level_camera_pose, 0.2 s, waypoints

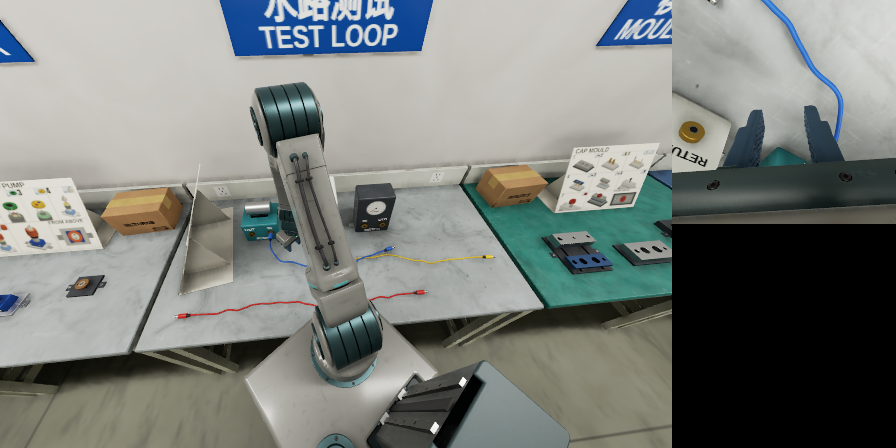R -164 714 495, -13 98 12, -66 0 -75, 36. Base. Head -42 50. Camera 805, 0 77 64, 100 0 0
R459678374487598512434500425036 B500500500 E500500

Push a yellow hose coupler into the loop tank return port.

R467679373481598511448500415036 E501500
